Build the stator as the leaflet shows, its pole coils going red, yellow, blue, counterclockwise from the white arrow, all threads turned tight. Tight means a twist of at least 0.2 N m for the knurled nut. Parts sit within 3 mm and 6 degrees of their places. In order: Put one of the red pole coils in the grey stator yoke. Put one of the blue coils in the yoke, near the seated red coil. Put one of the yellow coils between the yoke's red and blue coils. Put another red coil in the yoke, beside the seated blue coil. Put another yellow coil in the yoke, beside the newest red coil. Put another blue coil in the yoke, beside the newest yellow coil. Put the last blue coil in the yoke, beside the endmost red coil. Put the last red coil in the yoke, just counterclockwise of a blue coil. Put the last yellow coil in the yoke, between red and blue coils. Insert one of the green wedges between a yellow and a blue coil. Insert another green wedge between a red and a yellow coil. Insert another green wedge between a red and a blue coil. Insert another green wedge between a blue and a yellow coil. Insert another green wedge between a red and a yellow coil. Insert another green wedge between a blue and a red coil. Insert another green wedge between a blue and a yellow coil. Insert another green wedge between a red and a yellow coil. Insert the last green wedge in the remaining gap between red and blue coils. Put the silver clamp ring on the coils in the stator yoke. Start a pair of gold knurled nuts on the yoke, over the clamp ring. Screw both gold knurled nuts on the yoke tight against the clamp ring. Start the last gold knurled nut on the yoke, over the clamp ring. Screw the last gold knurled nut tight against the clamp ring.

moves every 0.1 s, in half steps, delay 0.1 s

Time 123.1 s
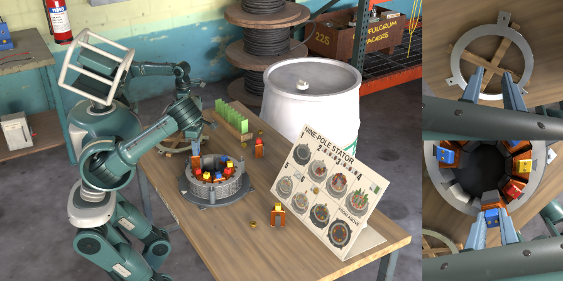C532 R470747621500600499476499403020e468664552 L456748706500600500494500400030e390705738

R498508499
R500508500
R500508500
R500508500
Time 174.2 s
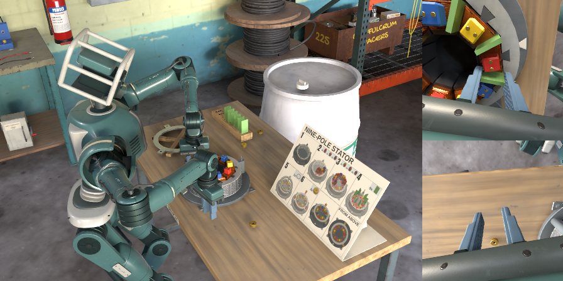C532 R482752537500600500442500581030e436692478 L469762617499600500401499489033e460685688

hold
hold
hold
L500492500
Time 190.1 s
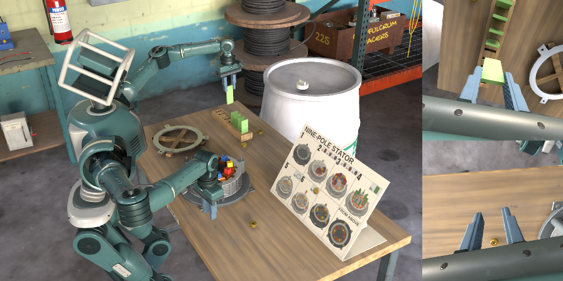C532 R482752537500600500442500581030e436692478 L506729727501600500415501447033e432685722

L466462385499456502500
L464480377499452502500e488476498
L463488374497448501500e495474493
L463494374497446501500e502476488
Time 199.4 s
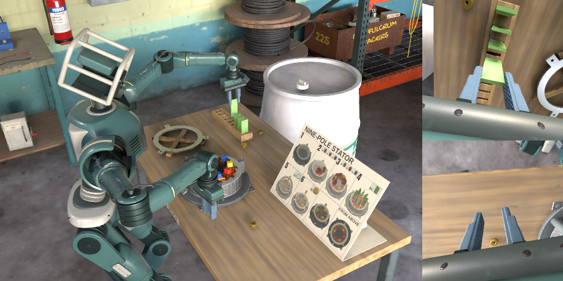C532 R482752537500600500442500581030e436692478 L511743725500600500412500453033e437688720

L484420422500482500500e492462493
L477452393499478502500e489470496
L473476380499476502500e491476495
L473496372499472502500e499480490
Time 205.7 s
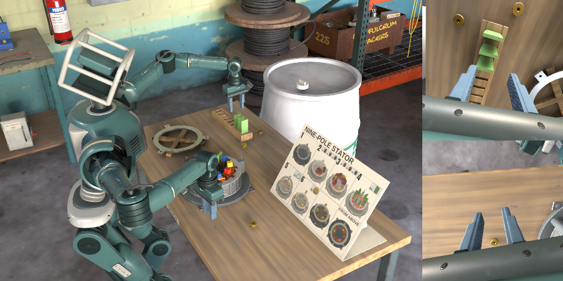C532 R482752537500600500442500581030e436692478 L514749714500600500413500450050e439689718

L506520510500504500500
hold
hold
hold
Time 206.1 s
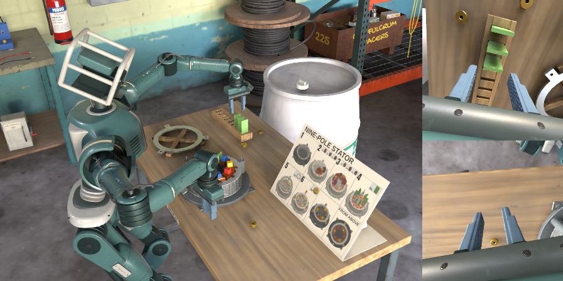C532 R482752537500600500442500581030e436692478 L515754718500600499411499453050e441692718

L500508500
L500518500
L500532500
L500542500
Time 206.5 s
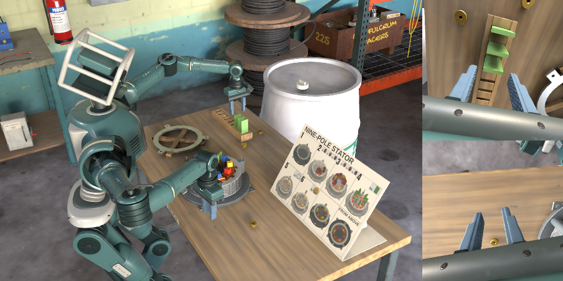C532 R482752537500600500442500581030e436692478 L515756718500600500412500453050e441692718

L500538500
L500526500
L500512500
hold
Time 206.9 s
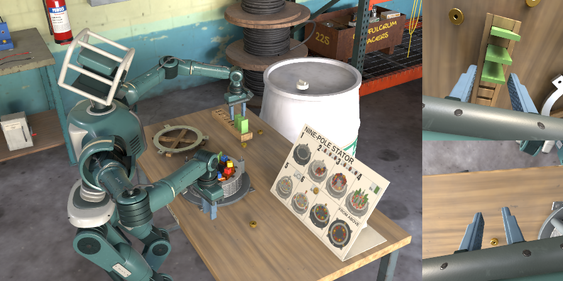C532 R482752537500600500442500581030e436692478 L515763718500600500412500453050e441696718

hold
L500500500500500500479
hold
hold
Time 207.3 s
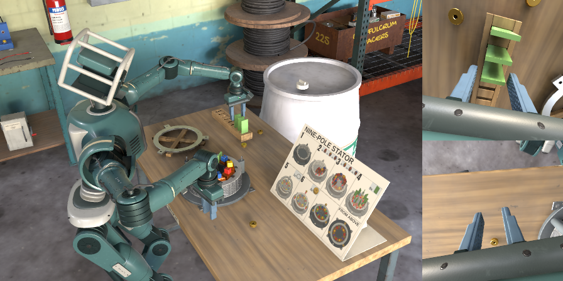C532 R482752537500600500442500581030e436692478 L515763718500600500412500453044e441696718

hold
L500500500500500500492
hold
hold
L500500500500500500504
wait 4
L500482500
L500462500
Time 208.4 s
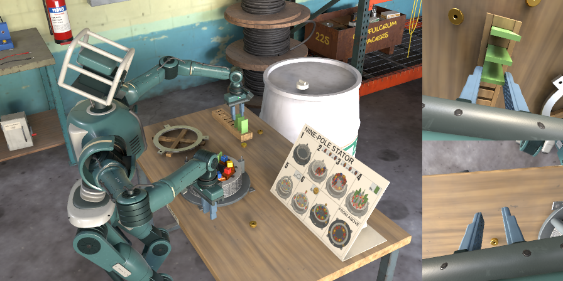C532 R482752537500600500442500581030e436692478 L515763718500600500412500453033e441696718

L501428498e496464495
L500400500503500499500
L500378500
L499376493
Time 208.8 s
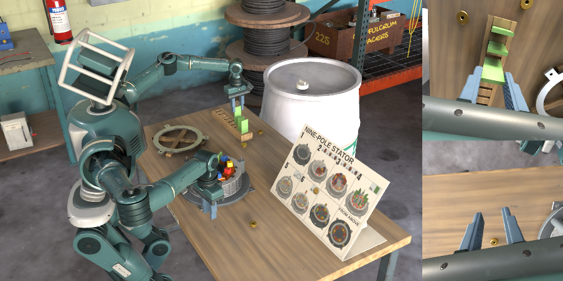C532 R482752537500600500442500581030e436692478 L515749718500600500412500453033e440690718

L496394459e499452481
L488420420e495456484
L482452389499502502500e496466486
L480478376e502474485
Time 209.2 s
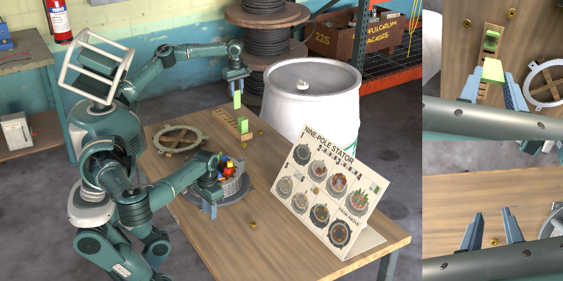C532 R482752537500600500442500581030e436692478 L514728710500600501411501453033e440680715

L480496372
L481504370
L481510370
L480514372499502502500e526484462
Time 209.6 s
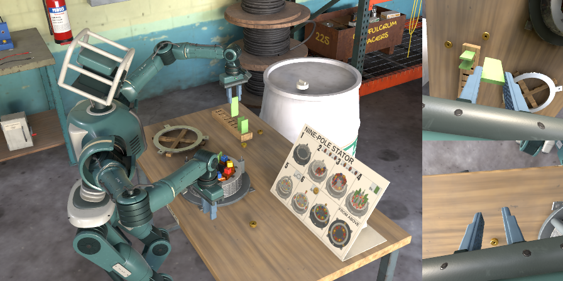C532 R482752537500600500442500581030e436692478 L510725684500600501411501454033e441676711

L480518372e528482454
L480520372e531486449
L480524372e536494444
L481528375498502499500e537496438
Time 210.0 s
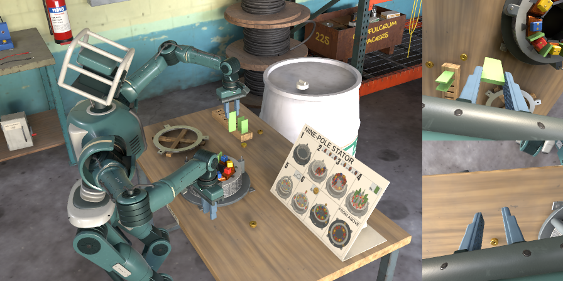C532 R482752537500600500442500581030e436692478 L507728657500600501411500455033e447673701

L482530385e534500439
L485532400e530504441
L489528430
L494524458
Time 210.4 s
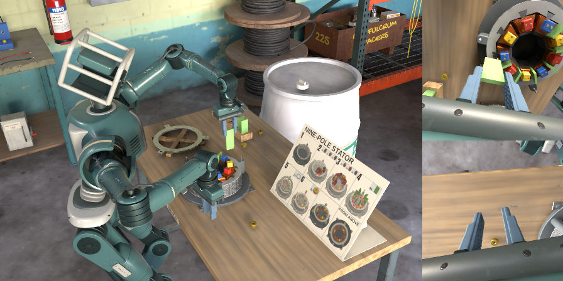C532 R482752537500600500442500581030e436692478 L504734633500600501410501456033e455673689

L496514482
hold
hold
hold
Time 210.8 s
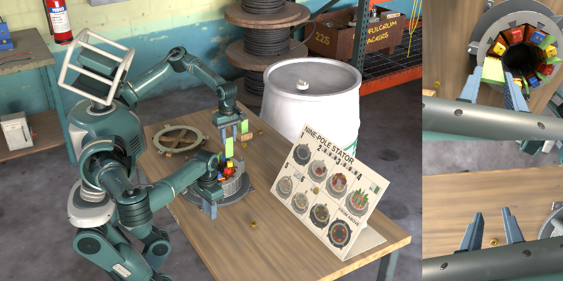C532 R482752537500600500442500581030e436692478 L503738627500600500410501456033e457674685

hold
L499510502
L497520501
L497528501
L497528501
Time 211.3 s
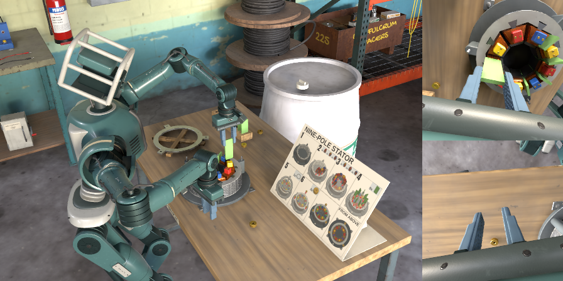C532 R482752537500600500442500581030e436692478 L502740627501600500410501456033e457675686

L498526499
L500522500
L500522500
L499526502e504506497
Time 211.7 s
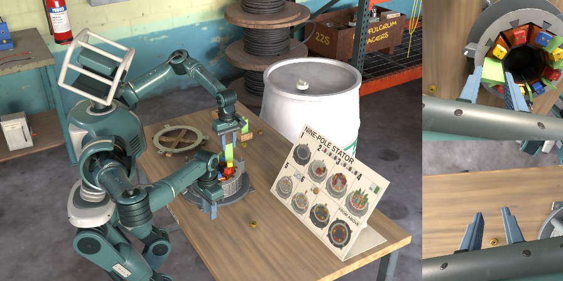C532 R482752537500600500442500581030e436692478 L502745627501600500410501456033e458677686

L500534500e504508497
L500538500501500498500
L498540499
L497538501
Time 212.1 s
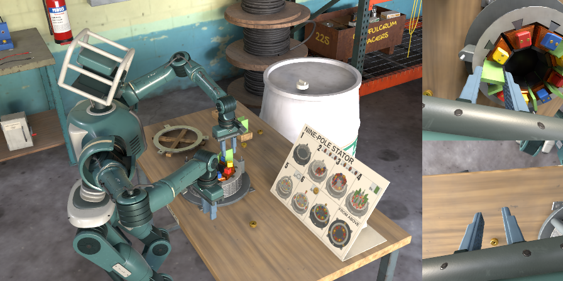C532 R482752537500600500442500581030e436692478 L502753627501600501410501456033e459679686

L498536499
L500532500
L500524500
L500516500
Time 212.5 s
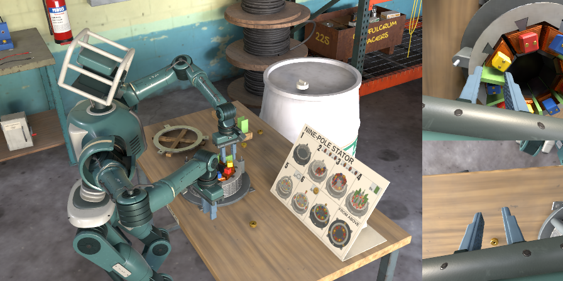C532 R482752537500600500442500581030e436692478 L502760627501600501410501456033e460683685

L500508500
hold
hold
hold
L500500500500500500510
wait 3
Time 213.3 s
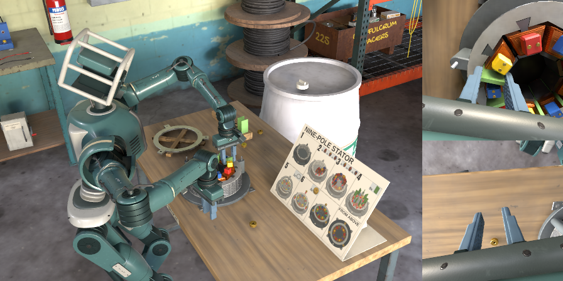C532 R482752537500600500442500581030e436692478 L502761627501600501410502456033e461684685

hold
hold
L500490500
L500474500
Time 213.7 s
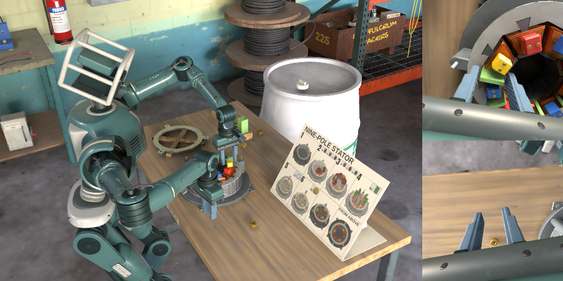C532 R482752537500600500442500581030e436692478 L502761627501600501410502456043e461684685

L502446508e487470507
L506418522e478456515
L513414551500500500507
L519436589
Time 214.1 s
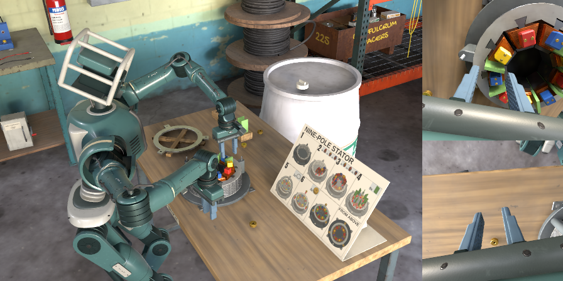C532 R482752537500600500442500581030e436692478 L502751629501600501410502456043e458679687

L525466619499498502500
L528486630e464508569
L530498631e467512559
L528504630e468516553
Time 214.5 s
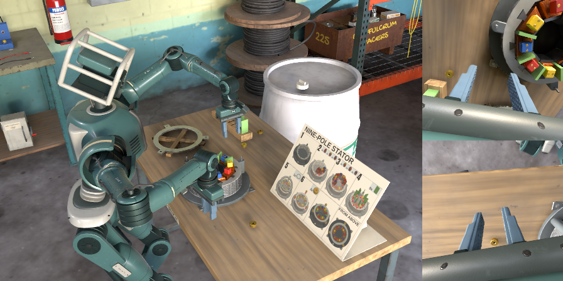C532 R482752537500600500442500581030e436692478 L507742651501600500411501455050e451678700

L528510630e474524547
L528516630502498501500e479524538
L528520630e482524531
L529522628e486526524
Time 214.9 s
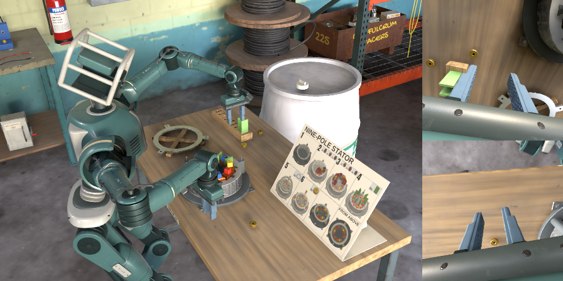C532 R482752537500600500442500581030e436692478 L511743675500600500411500455050e445682710

L526526622e495528518
L523528607e500524509
L519528581501498498500
L514526553
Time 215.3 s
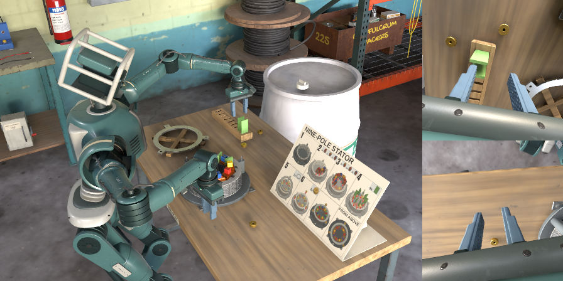C532 R482752537500600500442500581030e436692478 L516748701499600500411499454050e443688714

L507518529
L503510511
hold
hold
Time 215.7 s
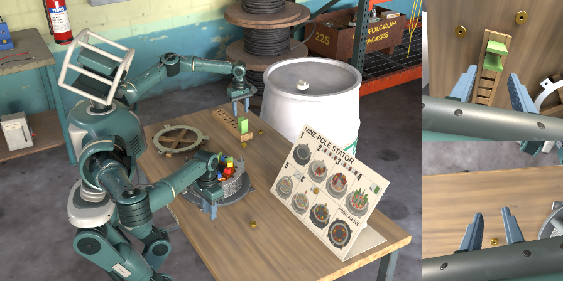C532 R482752537500600500442500581030e436692478 L518753711500600500412500453050e444691714

hold
L501506498
L501518498
L501534498
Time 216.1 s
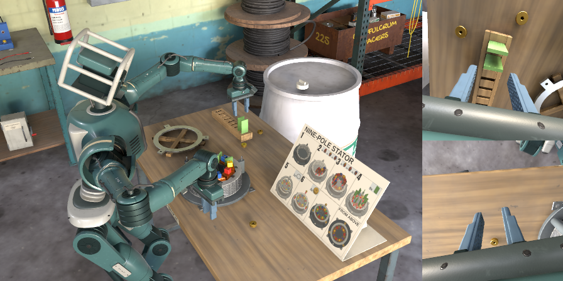C532 R482752537500600500442500581030e436692478 L519754711500600500412500453050e444691714

L500544500
L500538500
L500526500
L501512498500500500500
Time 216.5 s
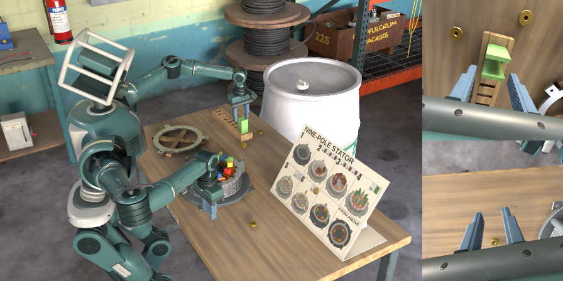C532 R482752537500600500442500581030e436692478 L519760711500600500412500453050e445694714

hold
hold
L499500502500500500479
hold
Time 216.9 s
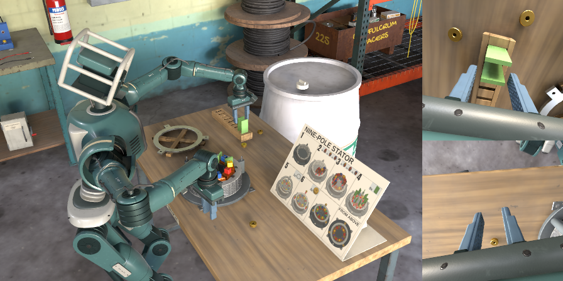C532 R482752537500600500442500581030e436692478 L519763711500600500412500453050e445695714

L500500500
hold
L500500500500500500493
L500500500
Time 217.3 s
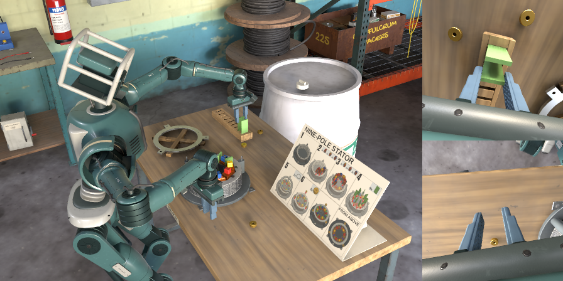C532 R482752537500600500442500581030e436692478 L519763711500600500412500453033e445695714

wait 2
L500484500
L500462500
L500428500e495466497
L500402500e496452491
L501382498
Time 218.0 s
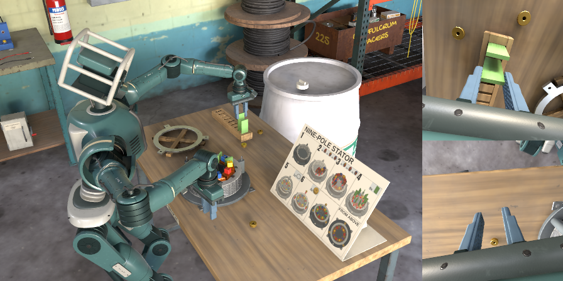C532 R482752537500600500442500581030e436692478 L519758711500600500412500453033e444692714

L500376496502502501500
L496382475502508501500
L490396444502516501500
L485424412499520502500e499456477
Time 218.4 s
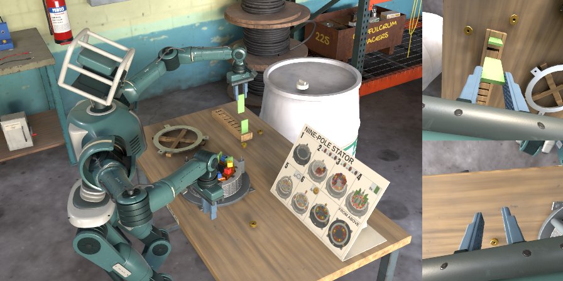C532 R482752537500600500442500581030e436692478 L518731709500600500410500455033e444682711

L482452389499522502500e499462477
L479478378499524502500e503474479
L477490373500526500500e508482477
L477500373499528502500e517486470
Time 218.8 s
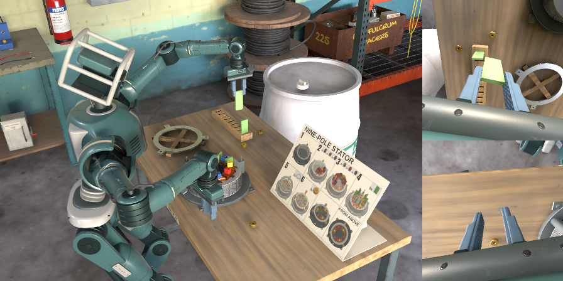C532 R482752537500600500442500581030e436692478 L515719688500600501405500470033e444674707

L478508371499528502500e520488465
L479516374497528501500e524492461
L478520375498528499500e527496456
L478524375500528500500e528498449
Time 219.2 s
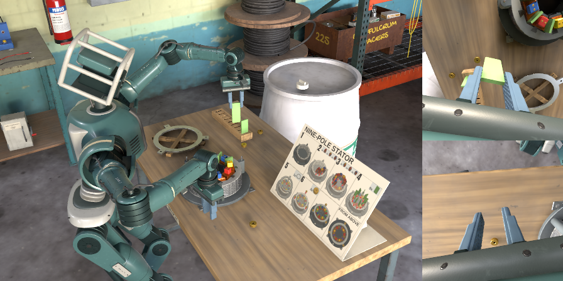C532 R482752537500600500442500581030e436692478 L511720661500600501401500490033e448672700

L478528375500528500500e533502441
L480534376499526502500e533506436
L481540382497524501500e533510433
L482544393498522499500e531514437
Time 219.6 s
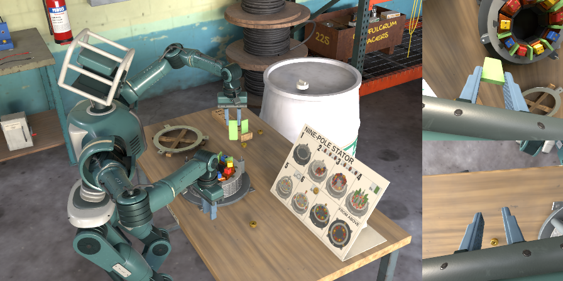C532 R482752537500600500442500581030e436692478 L507726635500600501400500510033e455672687

L485546409498518499500e525516443
L489542439500512500500
L494534469500506500500
L499520490
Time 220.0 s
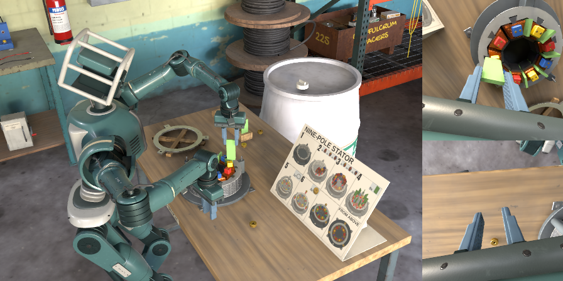C532 R482752537500600500442500581030e436692478 L504735616500600501403500523033e460675676

hold
L500500500
hold
L500500500
L497508501
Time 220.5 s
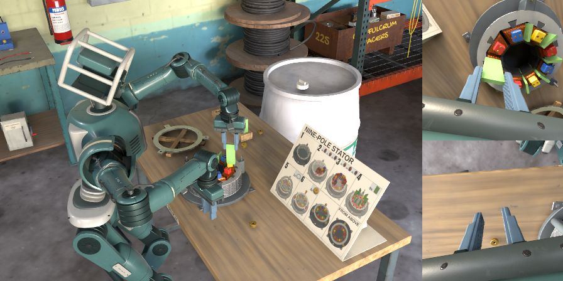C532 R482752537500600500442500581030e436692478 L504737615500600501403500524033e461676675

L496516503
L496524503
L497526501
L500526500
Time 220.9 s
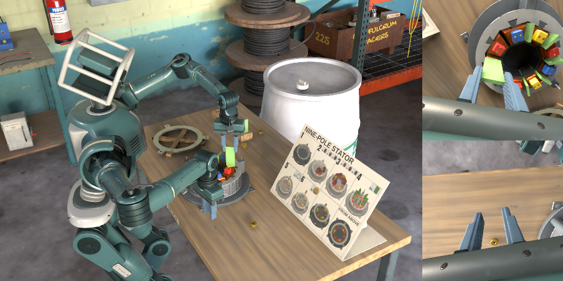C532 R482752537500600500442500581030e436692478 L503741615500600501403500524033e461677676

L500522500
L500524500498500499500
L497526501497500496500
L497532501e502506505
